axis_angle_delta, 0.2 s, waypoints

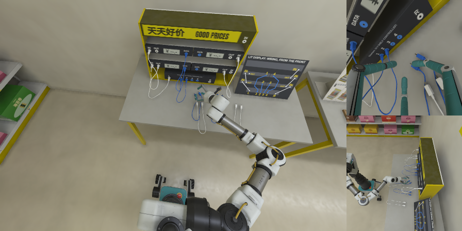R 809 -100 90, 68 36 -63, -56 -29 -77, 42, tips 0 -27 199, 24 14 199, -23 14 199. Base. Camera 148 1 960, 45 7 -89, 14 -99 0

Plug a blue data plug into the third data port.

position: 2.0 0.8 -5.2; rotation: 0.09 -0.11 0.99 4.5; gripper: 4.2; thumb: 0.0 0.0 0.0; index: 0.0 0.0 0.0; middle: 0.0 0.0 0.0
base: 0.0 0.0 0.0
